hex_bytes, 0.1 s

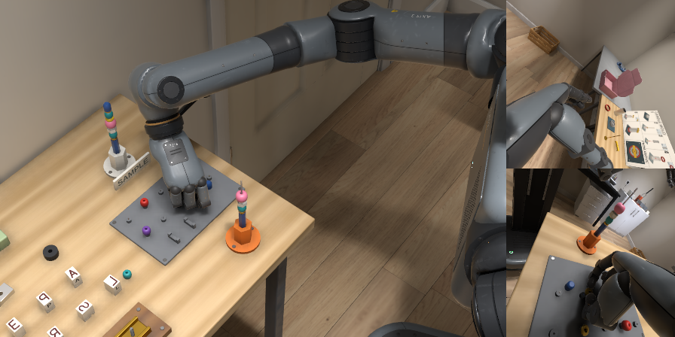R -111 1088 824, -2 100 2, 40 3 -92, 1, tips 17 33 107, 25 57 109, 6 44 71, -13 40 63. L 48 756 215, -85 27 46, 34 -39 86, 96, tips 17 13 122, 29 -106 123, 6 -107 125, -18 -107 121. Base. Camera 1099, 0 77 63, 100 0 0

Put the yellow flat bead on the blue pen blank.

80A7FE73581A80E88BFFF8008008008008008008008017EA7FF8007EC800800800800800800000800800800800800800800800800800800800800800800
